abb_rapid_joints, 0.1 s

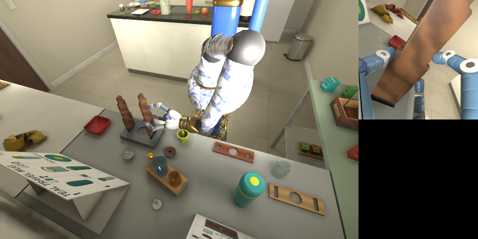R joints -29 61 -19 126 -73 71 -94, 382 -194 160, 4 -100 -3, -100 -4 7, 62, tips 0 -48 147, 28 17 145, -31 20 146. Torso joints 586. Base. Camera 799 148 679, -62 -29 -73, -37 93 -5
MoveAbsJ [-28.9,60.7,-18.5,126.0,-73.4,71.3,-93.7], vmax, fine, tool0;
g_MoveTo 61.9;
Set_thumb [0.0,-47.6,146.6];
Set_index [27.8,16.9,145.2];
Set_middle [-30.5,20.4,145.8];
Set_torso [586.4];
Set_base [0.0,0.0,0.0];

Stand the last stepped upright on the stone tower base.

MoveAbsJ [-28.4,63.7,-17.7,123.3,-70.9,72.3,-94.3], vmax, fine, tool0;
g_MoveTo 46.7;
Set_thumb [0.0,-26.6,142.6];
Set_index [30.4,7.2,144.2];
Set_middle [-25.8,3.5,142.6];
Set_base [0.2,0.1,0.0];
